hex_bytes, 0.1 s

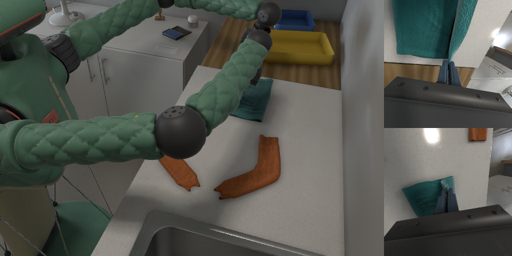R 160 737 1026, -28 96 7, -92 -29 26, 4. L 232 736 1247, -28 96 8, -92 -29 26, 4. Base. Camera 840, 1 66 75, 100 -2 0

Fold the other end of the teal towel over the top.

7F97338147867ED7F8FFF80872A8187977FF805F89800800800
